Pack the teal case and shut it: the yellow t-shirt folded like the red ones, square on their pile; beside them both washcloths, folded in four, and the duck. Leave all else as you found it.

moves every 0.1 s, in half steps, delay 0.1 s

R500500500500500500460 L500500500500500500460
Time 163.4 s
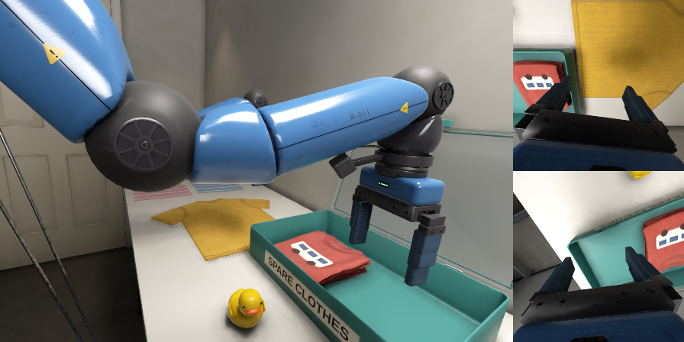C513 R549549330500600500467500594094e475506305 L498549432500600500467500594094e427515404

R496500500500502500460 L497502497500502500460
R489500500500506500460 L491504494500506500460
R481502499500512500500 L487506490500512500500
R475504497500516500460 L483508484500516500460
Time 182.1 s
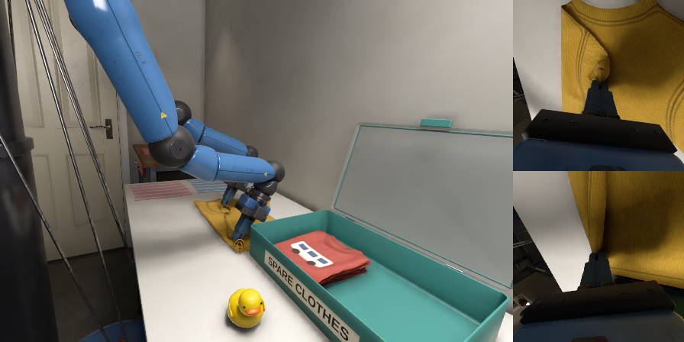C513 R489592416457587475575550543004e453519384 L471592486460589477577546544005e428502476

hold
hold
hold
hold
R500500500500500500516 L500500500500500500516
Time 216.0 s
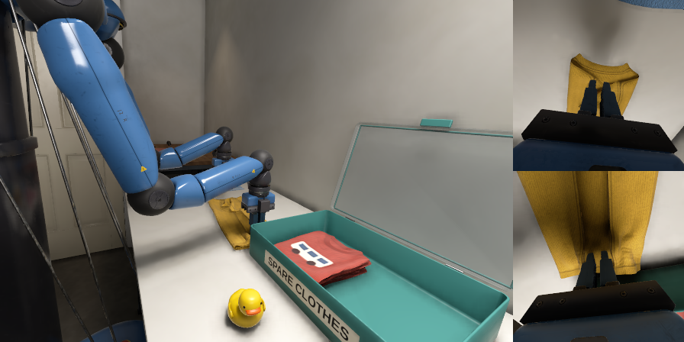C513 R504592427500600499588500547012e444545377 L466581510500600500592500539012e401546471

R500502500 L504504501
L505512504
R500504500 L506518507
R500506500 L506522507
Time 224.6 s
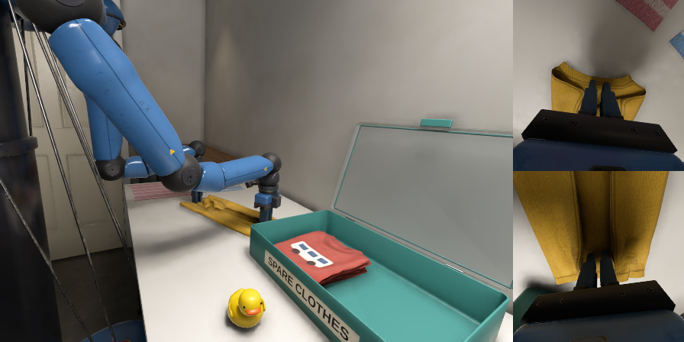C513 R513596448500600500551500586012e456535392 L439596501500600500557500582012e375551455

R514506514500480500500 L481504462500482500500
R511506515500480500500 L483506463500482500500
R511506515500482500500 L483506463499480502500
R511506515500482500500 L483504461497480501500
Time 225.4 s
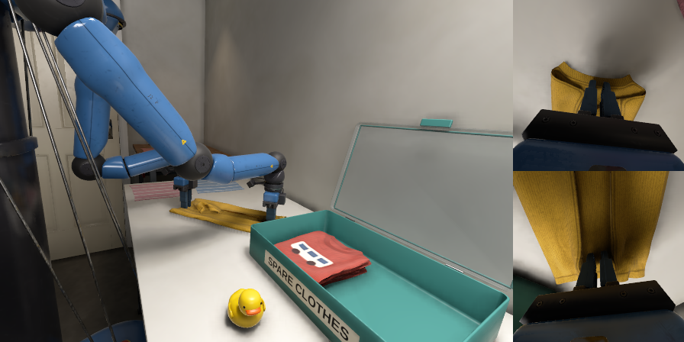C513 R518596454500600500524500597012e462529398 L431596485500600500532500595012e361549448

R507506516500482500500 L491504458499482502500
R505506515500480500500 L491504458499480502500
R503506514500480500500 L494504457498480499500
R503506514500482500500 L495504455498482499500
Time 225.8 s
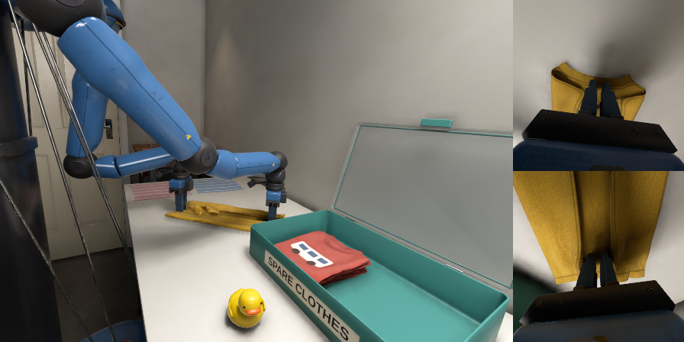C513 R519596457500600500511500599012e464526401 L429596476500600501519499598012e355548448

R503506514500482500500 L495504455499482502500
R503506514500480500500 L497504454499482502500
R501508513500480500500 L499504454500482500500
R499506513499482502500 L499504454498482499500
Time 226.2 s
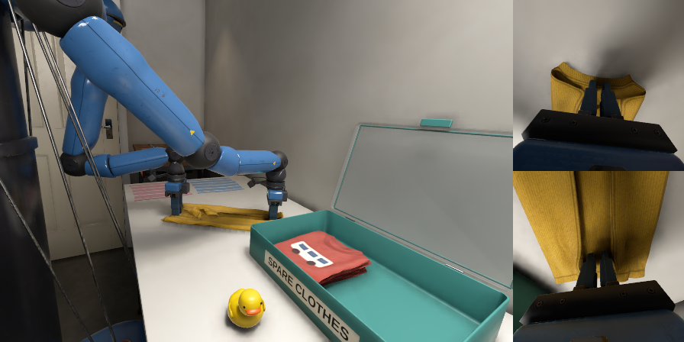C513 R520596460500600500497500600012e465523404 L428596466500600500505500600012e350547451

R498506514501482503500 L502504453497480501500
R498508514502482501500 L502504453499480502500
R497506512500482500500 L503504454499482502500
R496506509500482500500 L505504457497484501500
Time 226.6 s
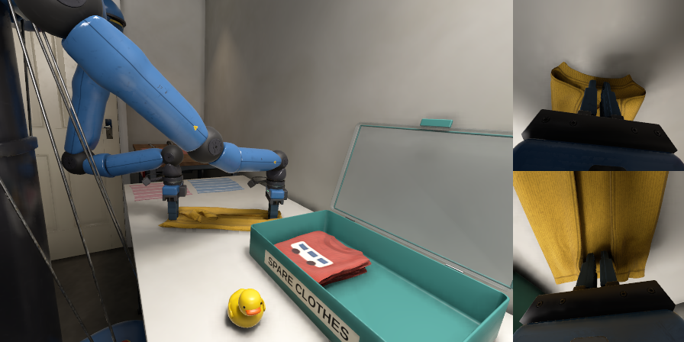C513 R520596463500600500483500599012e467520407 L428596456500600501490499600012e349546456

R496506509500484500500 L506504459498484499500
R494506509500486500500 L504504463500486500500
R495506507500488500500 L504504469499488502500
R496508505499488502500 L506504474499490502500
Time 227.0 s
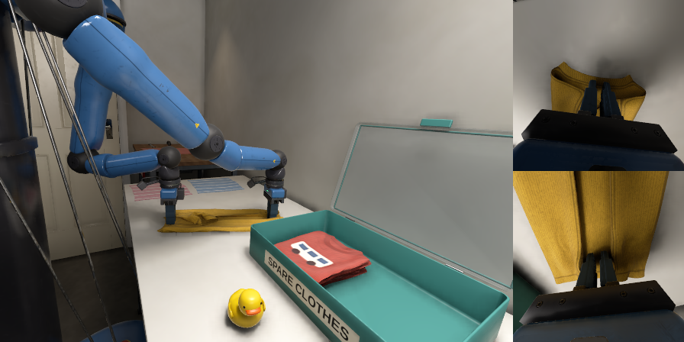C513 R519596465500600500471500596012e467518408 L429596447500600501479500598012e351547460

R496508505499492502500 L505504478500492500500
R497508503500494500500 L502504484498494499500
R496506500500496500500 L502504490497496501500
hold
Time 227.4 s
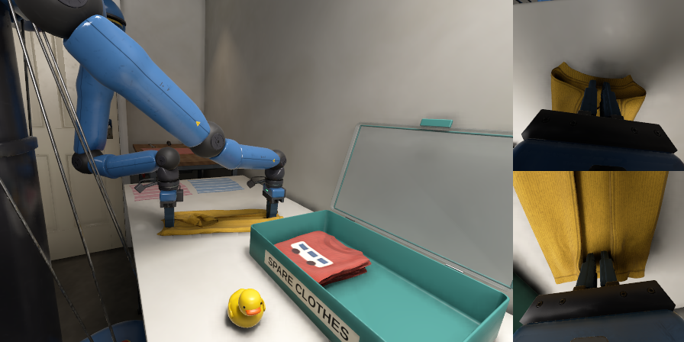C513 R519596466500600500465500594012e467517409 L430596442501600500473500596012e353547462

R498508499
hold
hold
R498486499499496502500 L500488500500500500500
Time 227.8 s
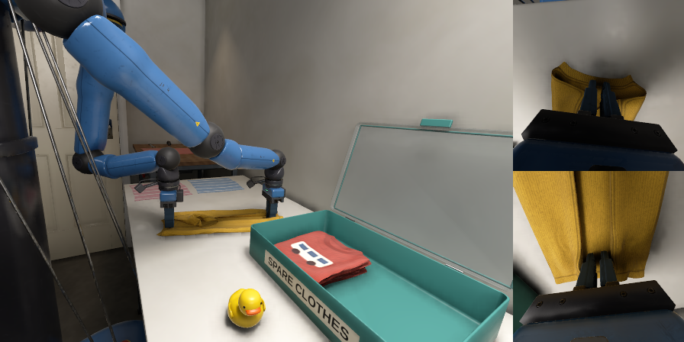C513 R519596467500600500465500594012e467517409 L430596442500600500472500596012e353547461

R498466499499492502500 L502468501503502499500
R500460500500486500500 L502452501504508495500
R501464498500478500500 L503446503506512491500
R501472496500472500500 L511448515508518490500
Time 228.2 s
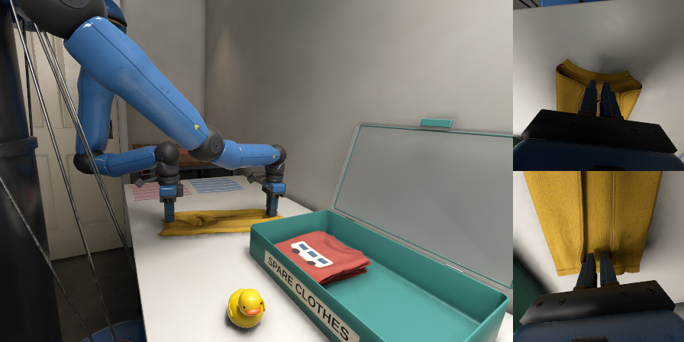C513 R519591467500600500459500591012e466519408 L430590442502600501475499597012e353548462

R504480495500468500500 L521454528508524490500
R507484492500466500500 L530462538508526490500
R508486490500464500500 L536470540511526489500
R511488489500464500500 L540476534509526493500
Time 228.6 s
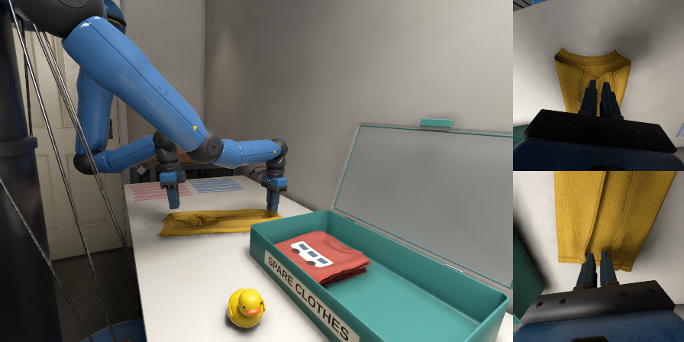C513 R520586465500600500439500579012e466520407 L435580448510599506491495599012e355548460

R512490487500466500500 L541482527508528497500
R514492486500466500500 L542486525507528499500
R515496484499466502500 L544486524507528499500
R516496483500468500500 L544488524506528500500
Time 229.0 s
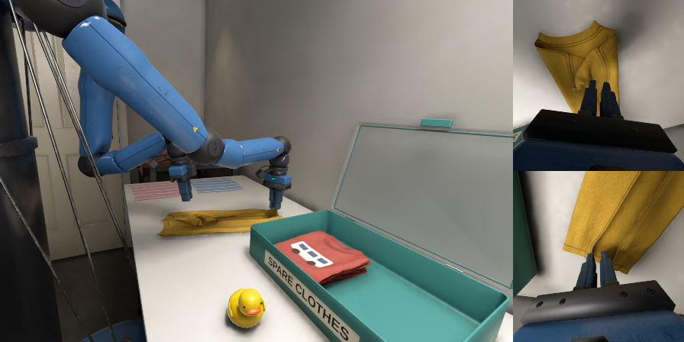C513 R522583463500600500420500560012e467521405 L444576454516598509512489599012e361549457

R516498483500470500500 L540494523506526500500
R512500486500476500500 L529496518504520500500
R510498491500484500500 L521498513504512500500
R504498495 L510498506503506499500
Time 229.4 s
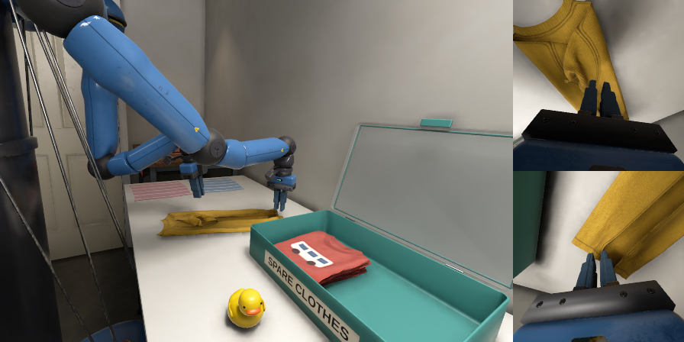C513 R526583459499600500408500540012e468521404 L452574459517598510530485594012e370550456

hold
hold
hold
R500500500500496500522 L509500504500504500522
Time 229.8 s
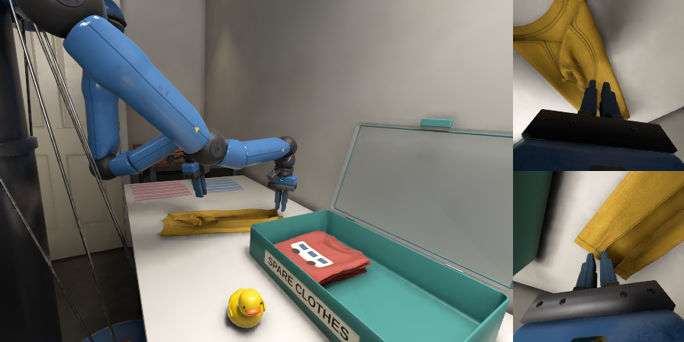C513 R526583459500600500407500537012e469521404 L453574460518598510533484593012e371550456

R501502498500494500500 L520500510501510503500
R501502496500490500500 L530500516500516504500
R502502494500486500500 L540500523500522504500
R503502493500482500500 L550502526502526505500
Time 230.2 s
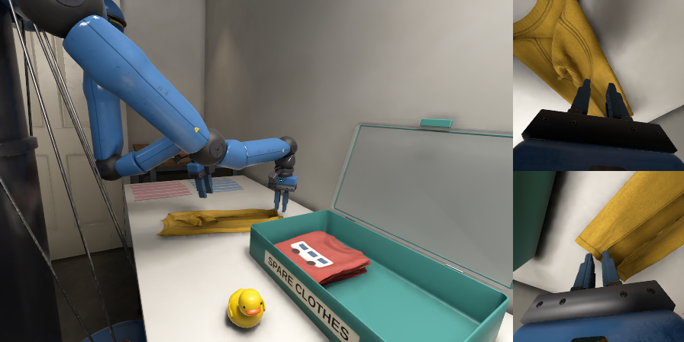C513 R526583458500600500405500531025e469521403 L459574463517598509542485590034e375551456

R501504492500480500500 L557502529501530507500
R501504492500480500500 L563502532501530507500
R503504493500480500500 L565502532502530505500
R503502493500480500500 L565504532502530505500
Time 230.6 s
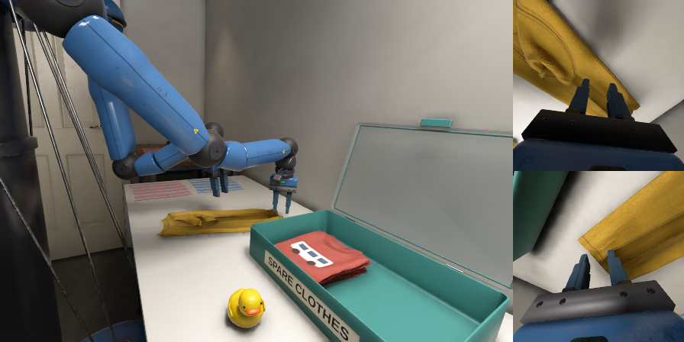C513 R527584456500600500401500517034e468522402 L472574470513599507561486578034e389550457

R503502493500480500500 L565504531501532507500
R503502493500480500500 L565504531501532507500
R503502493500480500500 L568506530502530505500
R503502493500480500500 L572510529500528504500
